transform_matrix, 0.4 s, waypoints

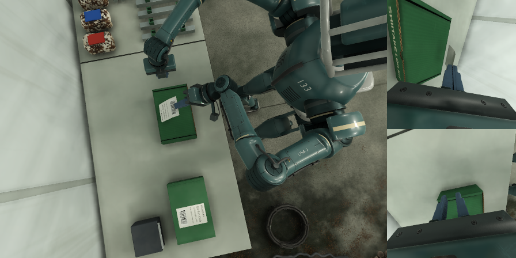R 566 -145 967, 4 -1 -100, -100 2 -4, 21. L 527 5 1009, 80 -1 -60, 60 -1 80, 0. Base. Camera 513 221 1822, -3 -14 -99, -98 20 0
right matrix: -0.022 -0.999 0.036 0.566 -1.000 0.021 -0.010 -0.145 0.009 -0.036 -0.999 0.967; gripper: 0.021
left matrix: 0.012 0.599 0.800 0.527 1.000 -0.008 -0.008 0.005 0.002 0.800 -0.599 1.009; gripper: 0.000
base: 0.000 0.000 0.000

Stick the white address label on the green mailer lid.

right matrix: -0.022 -0.999 0.036 0.566 -1.000 0.021 -0.010 -0.142 0.009 -0.036 -0.999 0.967
left matrix: 0.020 0.599 0.800 0.520 1.000 -0.013 -0.015 0.005 0.001 0.801 -0.599 0.967
